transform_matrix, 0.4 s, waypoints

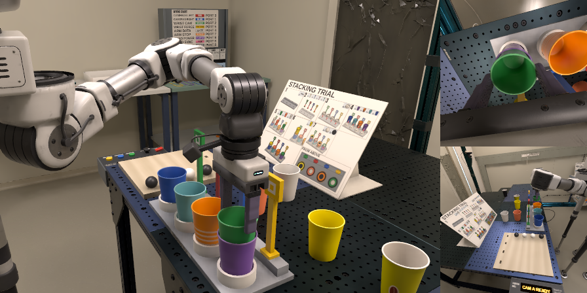R 527 -195 148, -1 0 -100, 0 100 0, 71. Base. Camera 214 -676 492, 47 81 -35, 87 -49 1
matrix: -1.000 0.001 -0.006 0.527 0.001 1.000 0.002 -0.195 0.006 0.002 -1.000 0.148; gripper: 0.071
base: 0.000 0.000 0.000

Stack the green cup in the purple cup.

matrix: -1.000 0.001 -0.004 0.527 0.001 1.000 0.001 -0.195 0.004 0.001 -1.000 0.128; gripper: 0.069
